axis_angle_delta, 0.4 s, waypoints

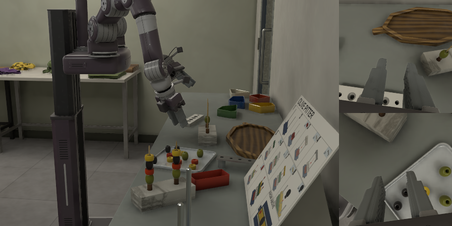R 366 -476 971, 38 29 -88, 62 -79 0, 33. L 428 -104 1050, 74 -36 -57, -44 -90 -1, 28. Base. Camera 310 -1877 1347, 1 97 -24, 100 -1 0

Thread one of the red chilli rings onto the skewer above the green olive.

right position: -3.1 -6.9 -4.0; rotation: -0.08 0.02 1.00 6.0
left position: 0.0 0.0 0.0
